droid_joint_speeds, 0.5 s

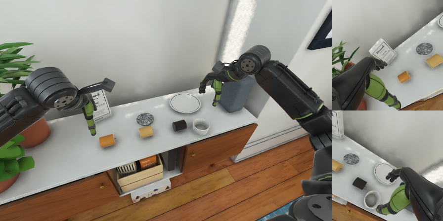R joints 45 65 -23 105 68 -81 27, 509 -363 223, -1 13 -99, 100 0 -1, 76, tips 15 1 124, 24 92 125, 6 92 125, -10 40 66, -22 39 60. L joints 78 28 -65 107 48 -99 66, 525 79 231, 0 0 -100, -100 0 0, 96, tips 15 12 123, 21 -106 124, 4 -106 125, -13 -107 122, -28 -104 102. Torso joints 135. Camera 111 -30 593, 69 -26 -68, -35 -94 0

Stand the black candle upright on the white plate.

[-0.37, -0.43, 0.03, -0.60, 0.21, 0.64, -0.31, 0.22, 0.000, -0.003, 0.000, -0.001, 0.004, 0.000, 0.000, 0.001, 0.000, 0.000, 0.002, 0.000, 0.002, 0.000, 0.002, 0.00, 0.00, 0.00, 0.00, 0.00, 0.00, 0.00, 0.00, 0.000, 0.000, 0.000, 0.000, 0.000, 0.000, 0.000, 0.000, 0.000, 0.000, 0.000, 0.000, 0.000, 0.000, 0.000, 0.000]
